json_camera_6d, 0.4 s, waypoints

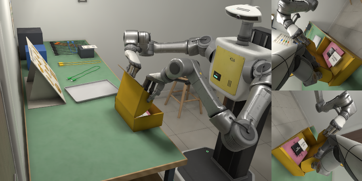R -38 -55 1326, -40 90 16, 52 37 -77, 0, tips 16 35 133, 23 47 133, 8 50 134, -12 53 132. L 53 33 1167, -47 84 28, 38 48 -80, 0, tips 16 -34 133, 23 -46 133, 5 -49 133, -11 -51 131. Base. Camera 1510, 7 -89 -44
{"right": {"position": [-0.038, -0.055, 1.326], "rotation": [0.752, 0.223, 0.620, 0.525, 0.367, -0.768], "gripper": 0.000, "thumb": [0.016, 0.035, 0.133], "index": [0.023, 0.047, 0.133], "middle": [0.008, 0.050, 0.134], "ring": [-0.012, 0.053, 0.132]}, "left": {"position": [0.053, 0.033, 1.167], "rotation": [0.800, 0.267, 0.537, 0.375, 0.476, -0.795], "gripper": 0.000, "thumb": [0.016, -0.034, 0.133], "index": [0.023, -0.046, 0.133], "middle": [0.005, -0.049, 0.133], "ring": [-0.011, -0.051, 0.131]}, "base": [0.000, 0.000, 0.000]}

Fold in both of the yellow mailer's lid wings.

{"right": {"position": [-0.035, -0.050, 1.321], "rotation": [0.745, 0.251, 0.618, 0.517, 0.368, -0.773], "gripper": 0.000, "thumb": [0.020, 0.066, 0.120], "index": [0.019, 0.032, 0.125], "middle": [0.005, 0.041, 0.129], "ring": [-0.011, 0.050, 0.131]}, "left": {"position": [0.046, 0.030, 1.175], "rotation": [0.792, 0.293, 0.535, 0.363, 0.479, -0.799], "gripper": 0.000, "thumb": [0.018, -0.062, 0.121], "index": [0.019, -0.032, 0.125], "middle": [0.005, -0.041, 0.128], "ring": [-0.011, -0.048, 0.129]}, "base": [0.000, 0.000, 0.000]}
